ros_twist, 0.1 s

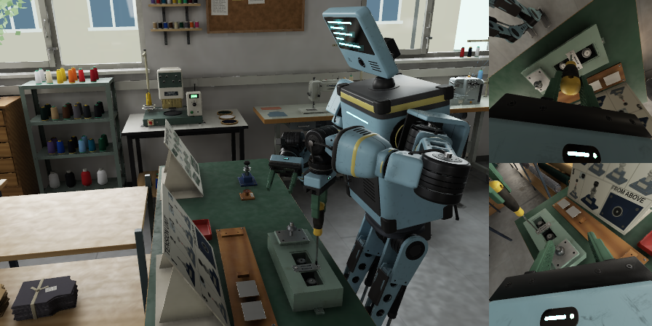R 391 61 1069, 42 73 -54, 87 -50 1, 64. L 338 294 1093, 0 -2 -100, 69 72 -1, 33. Base. Camera 711 1286 1619, -15 -93 -34, -99 17 -2

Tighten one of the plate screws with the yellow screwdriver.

right_twist: {linear: {x: 0.000, y: 0.000, z: 0.000}, angular: {x: 0.00, y: 0.00, z: 0.00}}
right_gripper: {position: 0.064}
left_twist: {linear: {x: -0.001, y: 0.000, z: 0.000}, angular: {x: 0.01, y: -0.03, z: 2.16}}
left_gripper: {position: 0.020}
cmd_vel: {linear: {x: 0.000, y: 0.000}, angular: {z: 0.00}}
